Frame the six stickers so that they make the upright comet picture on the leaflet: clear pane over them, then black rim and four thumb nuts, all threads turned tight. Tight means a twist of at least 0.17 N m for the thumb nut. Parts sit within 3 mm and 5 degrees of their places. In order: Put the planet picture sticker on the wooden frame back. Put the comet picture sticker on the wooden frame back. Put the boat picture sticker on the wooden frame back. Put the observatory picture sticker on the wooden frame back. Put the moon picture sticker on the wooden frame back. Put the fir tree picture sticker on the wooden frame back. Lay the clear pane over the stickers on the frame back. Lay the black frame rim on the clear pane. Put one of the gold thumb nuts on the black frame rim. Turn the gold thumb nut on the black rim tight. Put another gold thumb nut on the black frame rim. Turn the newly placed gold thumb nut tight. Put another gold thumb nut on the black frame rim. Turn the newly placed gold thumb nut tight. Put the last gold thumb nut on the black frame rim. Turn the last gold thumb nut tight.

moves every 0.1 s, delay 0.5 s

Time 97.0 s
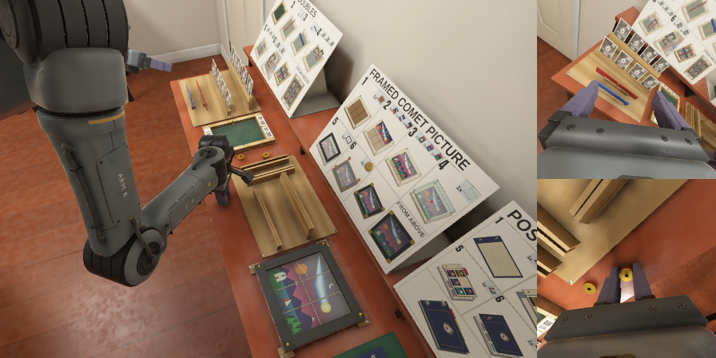C552 R465703389500600500483500401024e441622307 L409661501576553538560466428094e299603430

R503478493500491500500
R507478484500490500500
R510482475500489500500
R514489464499488500500
R518496458499487500500
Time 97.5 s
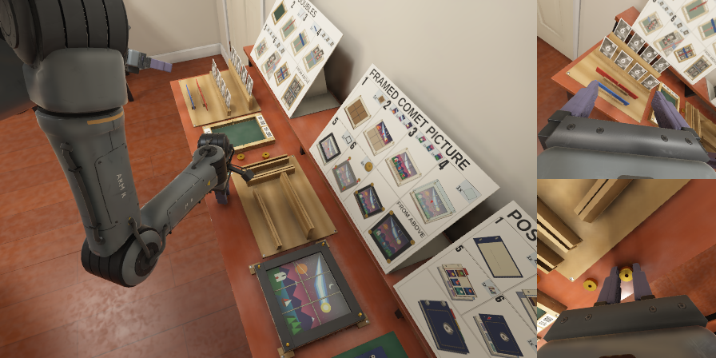C552 R465700389500600500488500401024e439622306 L409661501576553538560466428094e299603430

R519499456500488500500
R519499455500488500500
R520500454500488500500
R520500453500488500500e483500514
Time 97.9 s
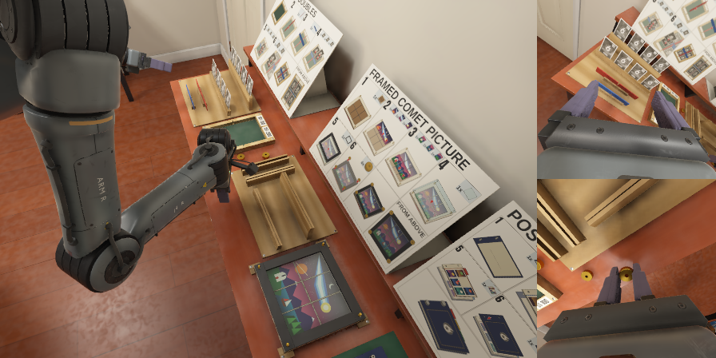C552 R469691380500600500504500400024e427619303 L409661501576553538560466428094e299603430

R520500452499488499500e491502516
R520500453499488500500e501506514
R517501459499488500500e510506505
R514501467500490500500e513503493
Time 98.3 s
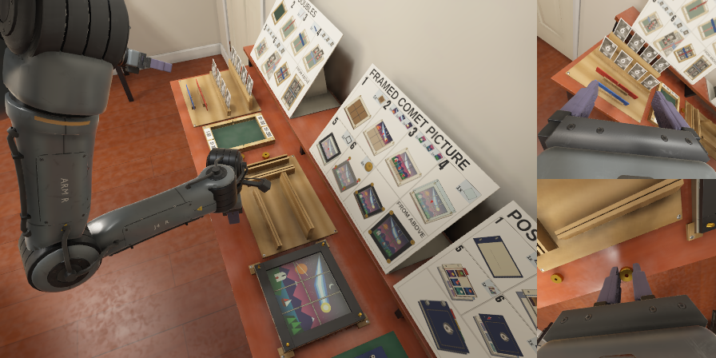C552 R477691360500600500523501403024e415616306 L409661501576553538560466428094e299603430

R509502477500493500500e510500490
R505502488500495500500
R502502496
hold
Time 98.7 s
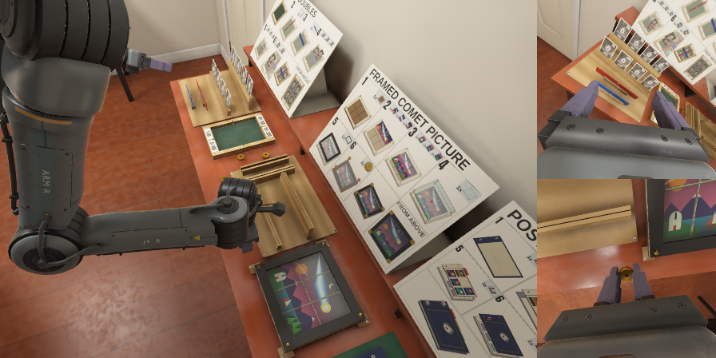C552 R486691340500600501541500409024e415618311 L409661501576553538560466428094e299603430

hold
hold
hold
R504501501
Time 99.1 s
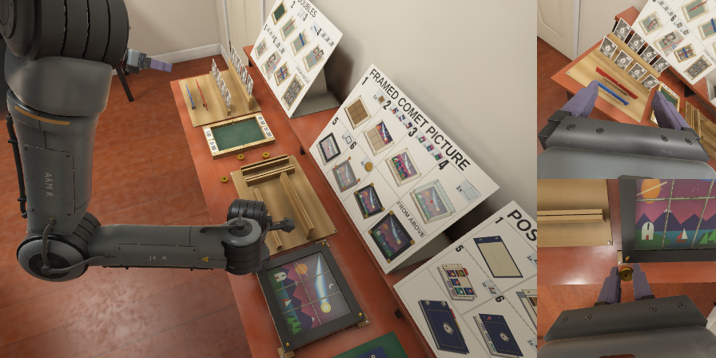C552 R490692331500600500550500414024e418618307 L409661501576553538560466428094e299603430

R507503503
R508503504
R506503503
R504503501499500500500
R502503500
R501502500
